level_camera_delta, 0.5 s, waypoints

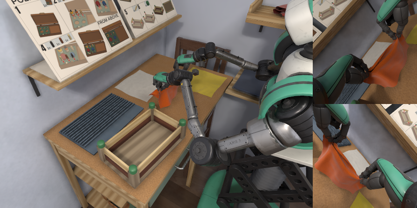R 121 649 1026, -22 96 17, -93 -26 26, 0, tips 15 38 125, 24 47 125, 6 50 126, -10 43 56, -22 42 51. L 22 649 880, -23 96 17, 52 27 -81, 0, tips 17 -46 123, 23 -59 124, 6 -52 125, -10 -43 56, -22 -42 51. Base. Camera 1585, 0 65 76, 100 0 0

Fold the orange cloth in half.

R505528499500500500500t506542476i492480490m497479486r500500500l500500500 L503528496499500500500t503465478i498516493m499519488r500500500l501501501 B500500500
